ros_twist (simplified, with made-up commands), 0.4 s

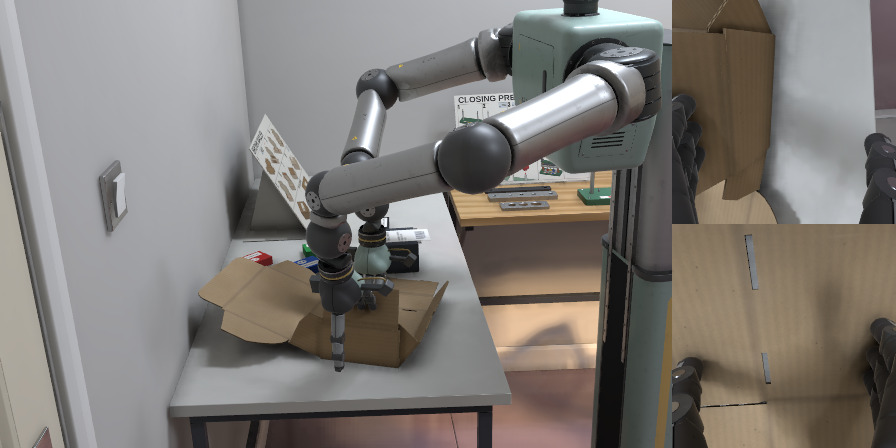R 441 -116 817, 0 0 -100, 41 91 0, 126, tips 0 -76 145, 23 74 146, 0 74 146, -23 74 146. L 525 149 898, -15 -30 -94, 40 85 -34, 126, tips 0 76 145, 23 -75 146, 0 -74 147, -23 -74 146. Base. Camera 657 1471 1598, -8 -94 -34, -99 11 -6

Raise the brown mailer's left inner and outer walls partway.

right_twist: {linear: {x: 0.000, y: 0.000, z: 0.000}, angular: {x: 0.00, y: 0.00, z: 0.00}}
right_gripper: {position: 0.117}
right_thumb: {thumb_x: 0.000, thumb_y: 0.000, thumb_z: 0.000}
right_index: {index_x: 0.000, index_y: 0.000, index_z: 0.000}
right_middle: {middle_x: 0.000, middle_y: 0.000, middle_z: 0.000}
right_ring: {ring_x: 0.000, ring_y: 0.000, ring_z: 0.000}
left_twist: {linear: {x: -0.019, y: -0.002, z: 0.146}, angular: {x: 0.03, y: -0.09, z: -0.52}}
left_gripper: {position: 0.126}
left_thumb: {thumb_x: 0.000, thumb_y: 0.000, thumb_z: 0.000}
left_index: {index_x: 0.000, index_y: 0.003, index_z: 0.003}
left_middle: {middle_x: 0.000, middle_y: 0.000, middle_z: 0.000}
left_ring: {ring_x: 0.000, ring_y: 0.000, ring_z: 0.000}
cmd_vel: {linear: {x: 0.000, y: 0.000}, angular: {z: 0.000}}
